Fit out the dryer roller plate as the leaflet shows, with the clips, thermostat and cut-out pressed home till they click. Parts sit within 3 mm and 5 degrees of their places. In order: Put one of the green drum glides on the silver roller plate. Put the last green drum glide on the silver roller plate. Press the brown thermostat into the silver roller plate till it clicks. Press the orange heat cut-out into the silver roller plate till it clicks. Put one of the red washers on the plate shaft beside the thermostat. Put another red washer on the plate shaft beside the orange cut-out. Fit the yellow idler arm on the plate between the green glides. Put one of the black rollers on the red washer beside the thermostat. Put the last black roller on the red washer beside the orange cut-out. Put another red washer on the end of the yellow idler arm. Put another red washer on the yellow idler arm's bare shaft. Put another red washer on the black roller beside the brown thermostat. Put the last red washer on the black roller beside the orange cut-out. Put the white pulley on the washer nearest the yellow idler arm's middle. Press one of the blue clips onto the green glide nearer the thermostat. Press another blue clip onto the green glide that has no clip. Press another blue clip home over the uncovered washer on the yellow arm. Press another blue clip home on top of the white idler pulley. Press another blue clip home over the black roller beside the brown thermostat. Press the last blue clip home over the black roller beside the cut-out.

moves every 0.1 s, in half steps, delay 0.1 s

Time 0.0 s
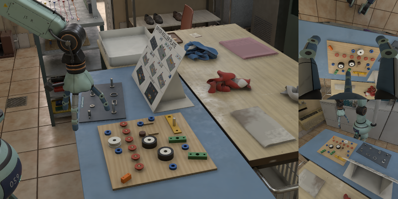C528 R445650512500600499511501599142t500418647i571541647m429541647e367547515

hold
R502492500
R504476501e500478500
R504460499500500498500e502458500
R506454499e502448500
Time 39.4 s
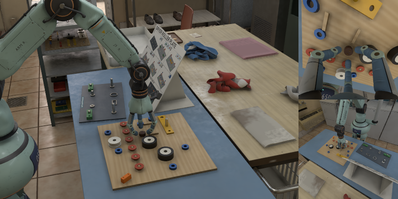C528 R488696557499600500517500401039t500472647i524514647m476514647e433567542

R500508500
R500510500
R500510500
R500508500
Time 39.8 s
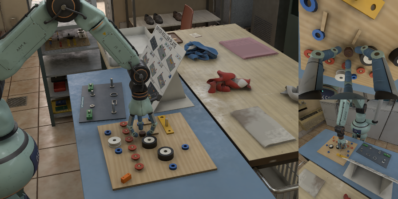C528 R488698557499600500517500401039t500472647i524514647m476514647e434568542

hold
hold
hold
Rt500506500i496498500m505497500
hold
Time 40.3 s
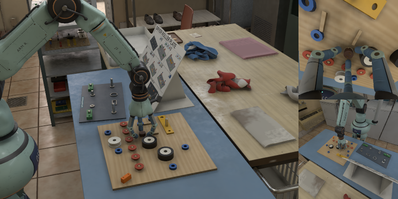C528 R488699557499600500517500401039t500472647i524514647m476514647e434568543

Rt500506500i496497500m505497500
Rt500506500i496497500m505497500
Rt500506500i496497500m505497500
Rt500506500i495498500m505497500
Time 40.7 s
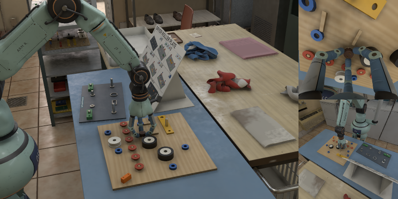C528 R488699557499600500517500401025t500481647i519510647m482510647e434568543

Rt500500499i499500500m505497500
Rt500506497i492495496m508496496
Rt500517491i480488488m520489487
Rt500524487i471483480m528484479
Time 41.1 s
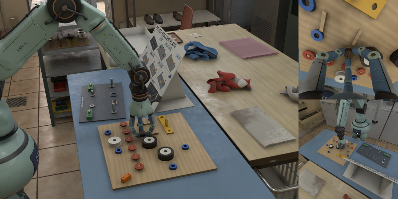C528 R488699557499600500517500401021t500482647i518510647m485508647e434568543

R499490502500498500500m526485480
R497472505
R491456520500492500500i471484480m526484481
R482444547500480500500t500523486i470483479
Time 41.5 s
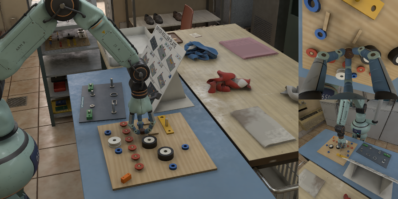C528 R487695558499600500518500402019t500484646i517509646m486508646e433567543

R474448566500470500500m527484480
R469464574500466500500t500525485i468482477m529483478
R468478576500464500500i468482476m529483477
R469484574500464500500
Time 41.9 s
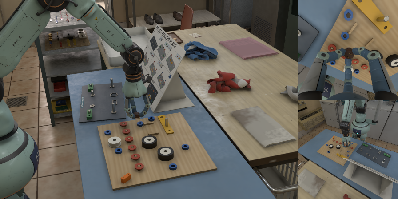C528 R482685572500600500540500408018t500484646i517510646m486508646e425561547

R469490570502464501500
R470494568502464501500
R472496569500464500500
R473498568500462500500
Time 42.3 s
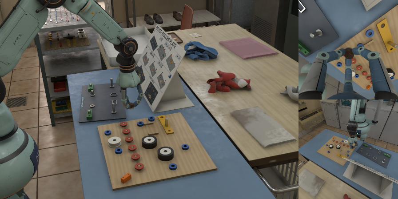C528 R474683590500600499567499425018t500484646i517510646m486508646e420560557

R474498566502464501500
R474500566502464501500
R474500566500464500500
R471500567500464500500
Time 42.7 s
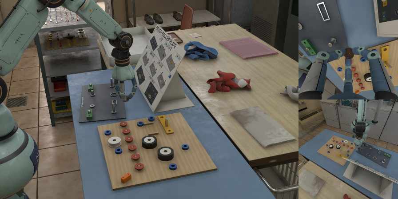C528 R469683603500600499583500444018t500484646i517510646m486508646e418561562

R471500567502464501500
R472502565502464501500
R473502568502464501500
R472504569500464500500
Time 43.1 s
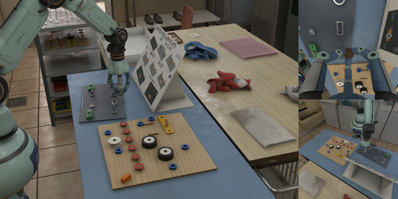C528 R463683618500600500595500469018t500484646i517510646m486508646e416564569

R471506571500464500500
R470510573502462501500
R469516574502464501500
R468524576503464499500
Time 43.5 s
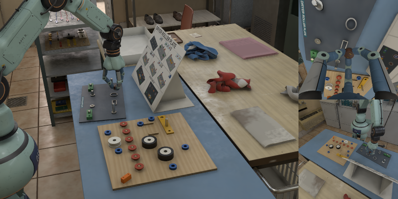C528 R457685634500600499600500497018t500484646i517510646m486508646e413569578

R473530568501470498500
R480538551500478500500
R488536530502488501500
R495528513503494499500t501524486i468481476m529483478
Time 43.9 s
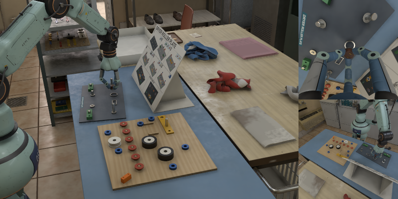C528 R451693647500600499598500518018t500484646i517510646m486508646e412579588

R498518503
R500510500500500500500
R500504500
hold
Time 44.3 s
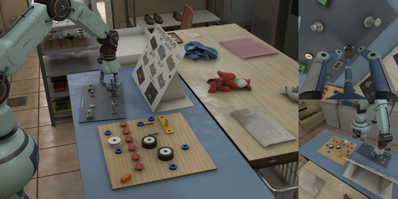C528 R451696648500600500598500519018t500484646i517509646m487508646e412580589

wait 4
R501502498
R504504498500502500500
R504504498500504500500
R503504499500504500500
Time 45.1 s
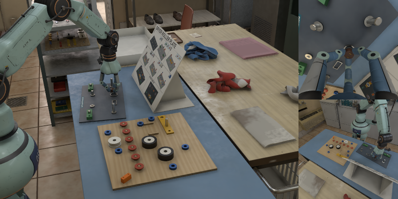C528 R451696648500600500598500518018t500484646i517509646m487508646e412581589

R501506498500504500500
R501508498
R500510500
R500510500
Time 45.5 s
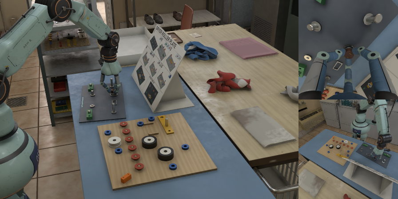C528 R451697647500600500599500516018t500484646i517509646m487508646e413581589

R500510500t501524486i467481475
R500510500
R500510500
R500510500
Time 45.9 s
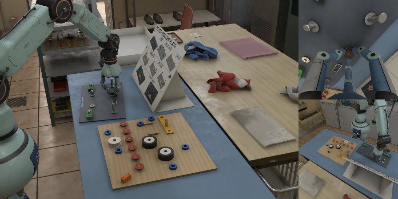C528 R451700647500600500599500516018t500484646i517509646m486508646e413583590

R500516500
R500520500
R500522500
R500526500t500525485i469483478m530483477
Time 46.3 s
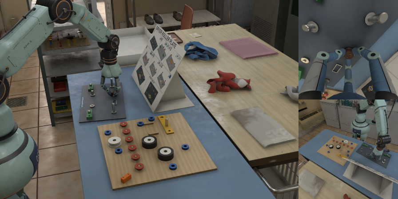C528 R451700647500600500599500516018t500484646i517509646m486508646e413583590

R500528500
R502502501
hold
hold
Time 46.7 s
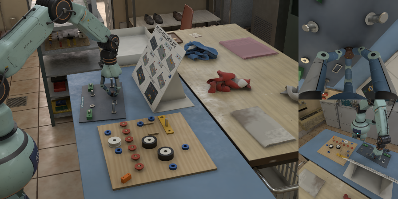C528 R451700647500600500599500516018t500484646i517510646m487508646e413583590

hold
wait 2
R500502500
R500500500t500519489i475486484m523486484
Rt500507497i491495496m509495496
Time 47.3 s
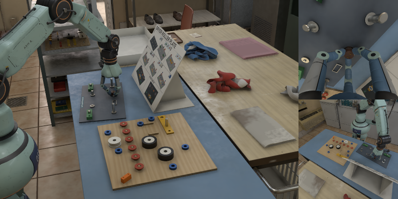C528 R451700647500600500599500516018t500484646i517509646m486508646e413583590

R500500500t500499500i501500500m499500500
Rt500497500i502501500m498501500
Rt500495500i504502500m496502500
Rt500493500i504503500m494503500
Ri504503500m494503500
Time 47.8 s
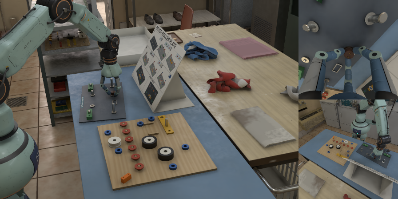C528 R451700647500600500599500516025t500480646i520511646m484510646e413583590

Rt500497500i500501500m496502500
R500496500
R500480500
R500462496
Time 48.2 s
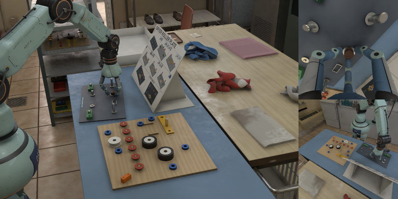C528 R451699647500600500599500516035t500475646i522513646m478512646e413581590

R503442474500502500500
R508432449500504500500t500499500i501501500m499501500
R512446422500508500500
R516466403499512502500
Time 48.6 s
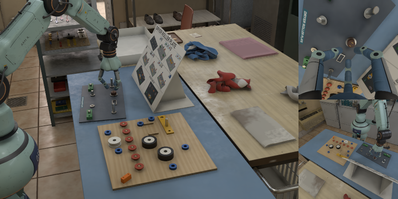C528 R452688642501600500599499514035t500475646i522513646m478513646e411573584

R519482394499514502500i501500500
R520492392500516500500
R518498391497518501500
R517500393497518501500
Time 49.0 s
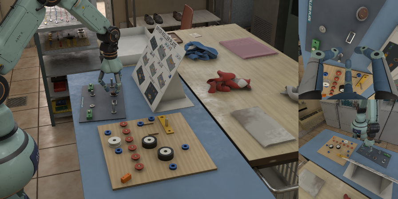C528 R457683616500600501600500502037t500474646i523513646m477513646e412560567

R517500393498518499500
R518500391498520499500
R518502391499522502500
R519502394499522502500
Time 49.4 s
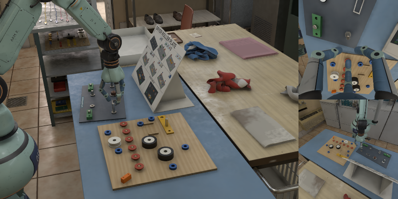C528 R460683595500600501599500489037t500474646i523513646m477513646e413555558

R520500392498522499500
R519500394498522499500
R518500391497522501500
R518500391497522501500
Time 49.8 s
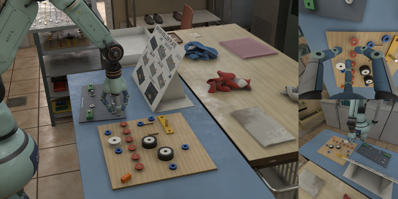C528 R464683571500600501596500472037t500474646i523513646m477513646e414552546

R519500394498522499500
R520500392498522499500
R518500391498520499500
R520500392498520499500
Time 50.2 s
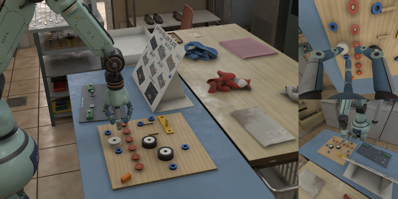C528 R469683543500600501589500455037t500474646i523513646m477513646e416550532

R520500392497520501500
R519502394497518501500
R519506394498516499500
R520510392498516499500
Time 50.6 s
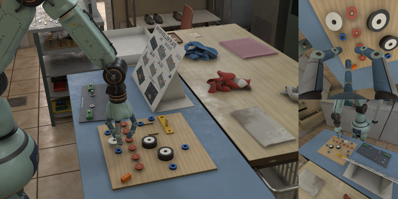C528 R472683522500600501583501444037t500474646i523513646m477513646e418551524

R519516394498514499500
R520520401498512499500
R514528423498508499500
R510534446497506501500
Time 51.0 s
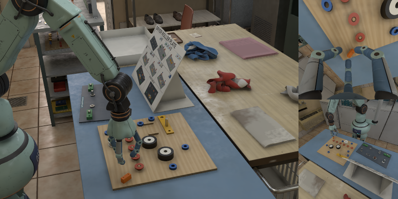C528 R477687497500600501575500434037t500474646i523513646m477513646e424557511

R507530472
R503522490
R501514498
R500508500
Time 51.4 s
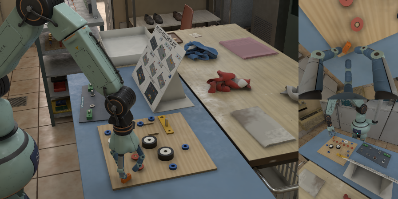C528 R478693491500600500574500433037t500474646i523513646m477513646e427561508

hold
hold
R499500502
hold
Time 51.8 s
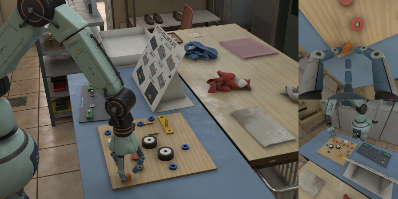C528 R478693491500600500574500433037t500474646i523513646m477513646e428561508

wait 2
R500502500
R499506502
R499510502500498500500
R499510502
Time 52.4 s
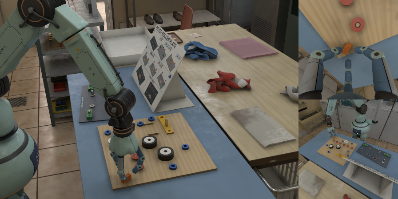C528 R478694491500600500574500433037t500474646i523513646m477513646e428561508

R500510500
R500510500
R500510500
R500510500
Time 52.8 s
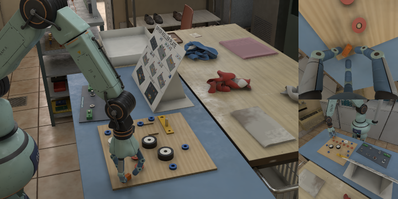C528 R478697492500600500575500434037t500474646i523513646m477513646e429563508

R500510500
R500510500
R500508500
hold
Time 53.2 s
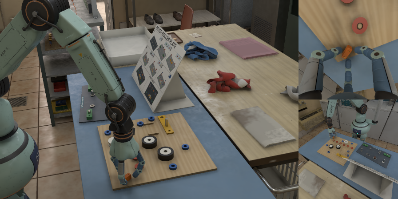C528 R478699492500600500575500434037t500474646i523513646m477513646e430564508

hold
hold
Rt500504500i496498500m504498500
hold
Rt500504500i496498500m504498500
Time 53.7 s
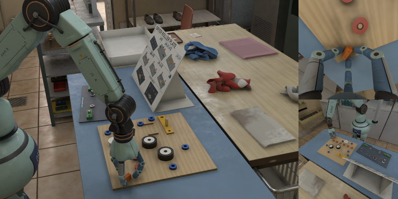C528 R478699492500600500575500434033t500476646i521512646m479513646e431564508

Rt500504500i496498500m504498500
Rt500504500i496498500m504498500
Rt500504500i496498500m504497500
Rt500504500i496498500m504497500
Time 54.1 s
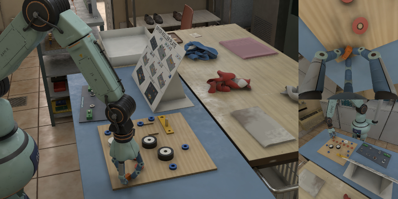C528 R478699492500600500575500434023t500481646i517510646m483510646e431564508

Rt500499500i496497500m504497500
Ri496497500m499500500
Ri495497500
Ri499499500m501499500
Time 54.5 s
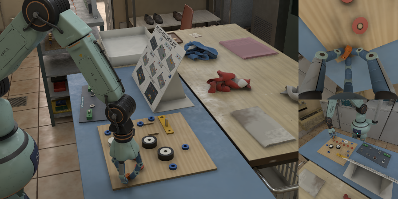C528 R478699492500600500575500434020t500480647i513508647m485509647e431564508

Rt500511496i488493493m514492493
Rt500521490i478486484m525485484
Rt500527485i472482476m529482477
R499490502t500526484i479483481m520484483
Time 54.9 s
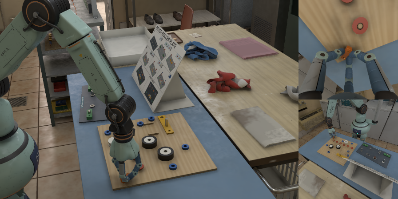C528 R478699492500600500575500434008t500482646i506507644m494507643e431564508

R498474503t500527484i479482481m520483483
R496458519500498500500i480482482m523483480
R492444546500496500500t500525485i481481482
R488446574502492501500
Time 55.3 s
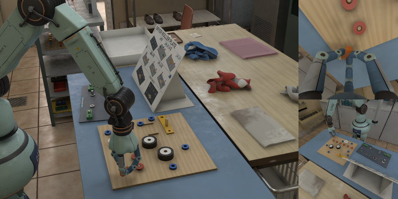C528 R477692495500600500575500434007t500483646i506507644m495507643e427560510

R485458591502488501500i476483479
R483474599500486500500
R482484600500484500500
R483490603502482501500
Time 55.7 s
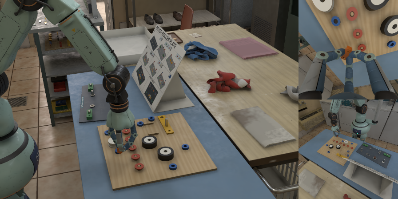C528 R474684515501600499581499442007t500483646i505507644m495507643e420553520

R483494603502480501500
R483498603502478501500
R483498603502478501500
R483500603502478501500
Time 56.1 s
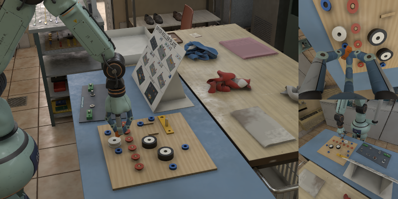C528 R470683538500600499590499455007t500483646i505507644m495507643e417550531

R483500603502478501500
R483500603502476501500
R483500603502476501500
R483500603503476499500
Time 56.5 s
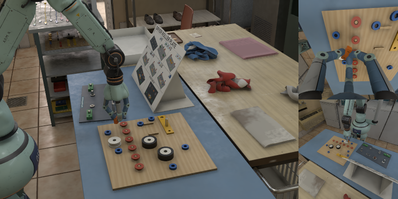C528 R466682564500600499597500474007t500483646i505507644m495507643e415551544

R485500604503476499500
R483500603502478501500
R483500603502478501500
R485502604502478501500
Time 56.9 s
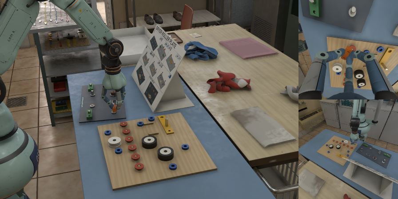C528 R462682584500600499599500489007t500483646i505507644m495507643e414553552

R483504603502480501500
R483508603502482501500
R483512603503482499500
R485520600503484499500
